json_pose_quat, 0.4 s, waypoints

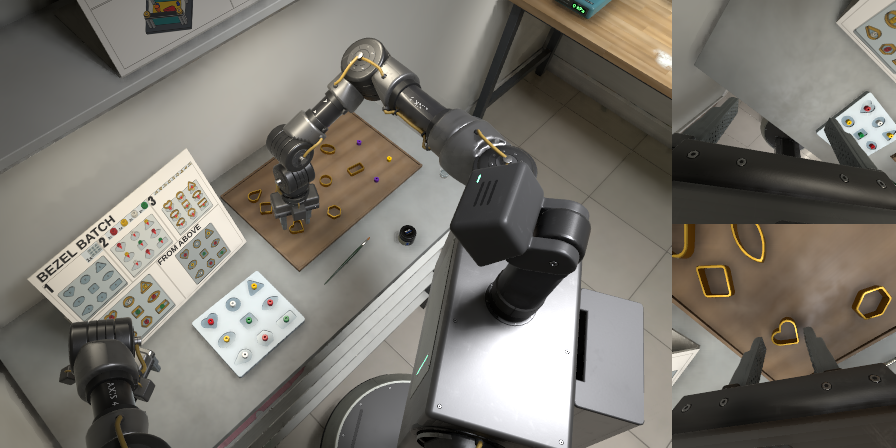R 475 -346 41, 0 0 -100, -83 -56 0, 49. L 603 193 190, 0 0 -100, 0 -100 0, 110. Base. Camera 223 358 1267, 11 -51 -86, -96 -27 4
{"right": {"position": [0.475, -0.346, 0.041], "rotation": [0.001, -0.884, 0.467, 0.000], "gripper": 0.049}, "left": {"position": [0.603, 0.193, 0.190], "rotation": [0.000, 1.000, 0.000, -0.001], "gripper": 0.110}, "base": [0.000, 0.000, 0.000]}

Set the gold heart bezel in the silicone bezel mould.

{"right": {"position": [0.474, -0.343, 0.026], "rotation": [0.001, -0.889, 0.459, 0.000]}}
